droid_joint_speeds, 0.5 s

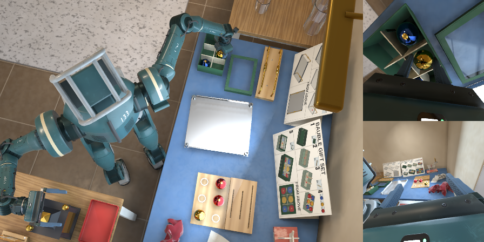R joints -29 41 52 128 -47 72 -58, 311 -300 406, 48 88 -7, 88 -48 6, 110. L joints 87 139 -134 68 -67 50 13, -162 674 71, -2 -1 -100, 100 6 -2, 51. Torso joints 457. Base. Camera 623 63 1802, -29 14 -95, 44 90 0

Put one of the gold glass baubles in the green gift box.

[0.00, 0.00, 0.00, 0.00, 0.00, 0.00, 0.00, 0.00, 0.11, -0.03, -0.09, -0.09, -0.01, -0.02, -0.05, 0.51, 0.000, 0.000, 0.000, 0.000]
